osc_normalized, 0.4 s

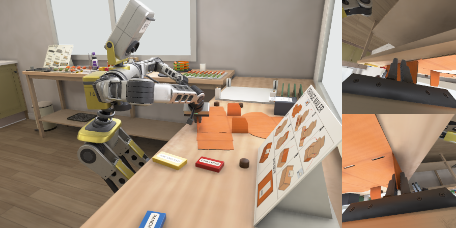R 423 -79 48, 4 64 -77, -100 7 0, 9. L 375 165 25, 25 -72 -64, 94 33 0, 10. Base. Camera 443 -1181 466, -12 94 -33, 99 12 -4

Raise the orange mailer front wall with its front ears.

[0.000, 0.000, 0.000, 0.000, 0.000, 0.000, 1.00, 0.125, 0.001, -0.017, 0.037, 0.020, 0.049, 0.82, 0.000, 0.000, 0.000]
